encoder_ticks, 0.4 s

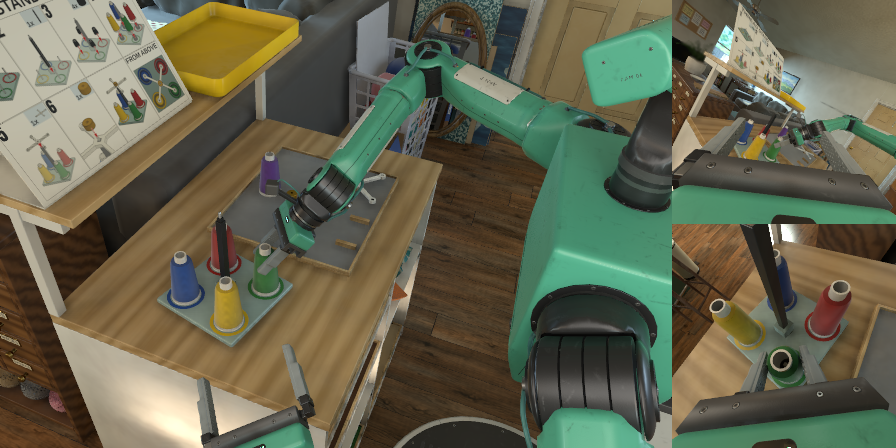R joints 93 33 -112 111 -133 45 64, 616 -39 93, 52 38 -77, 59 -81 -1, 45. L joints -27 55 18 128 -25 29 -71, 464 305 249, 62 -76 20, -77 -53 36, 110. Torso joints 592. Base. Camera 243 677 865, 23 -73 -64, -93 -35 7
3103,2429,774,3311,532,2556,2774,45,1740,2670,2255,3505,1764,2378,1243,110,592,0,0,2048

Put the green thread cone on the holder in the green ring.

3103,2429,774,3312,531,2557,2775,64,1741,2670,2255,3505,1764,2377,1243,110,592,0,0,2048
